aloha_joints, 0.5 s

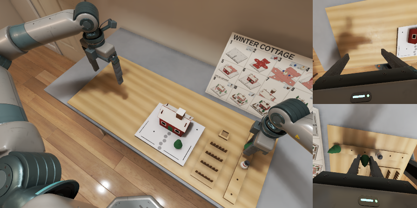R joints 97 29 -101 98 -86 82 -31, 617 -127 72, 0 -1 -100, -99 -15 0, 35. L joints 111 81 -98 116 99 -100 45, 457 487 178, 0 0 -100, 15 -99 0, 128. Torso joints 627. Base. Camera 212 -34 759, 39 38 -84, 67 -74 -2
[1.940, 1.405, -1.709, 2.032, 1.723, -1.740, 0.783, 1.00, 1.686, 0.513, -1.766, 1.713, -1.497, 1.424, -0.536, 0.27, 0.627, 0.000, 0.000, 0.000]

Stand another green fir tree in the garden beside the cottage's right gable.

[1.941, 1.405, -1.708, 2.032, 1.724, -1.742, 0.784, 1.00, 1.677, 0.271, -1.756, 1.673, -1.488, 1.412, -0.333, 0.25, 0.626, 0.000, 0.000, 0.000]
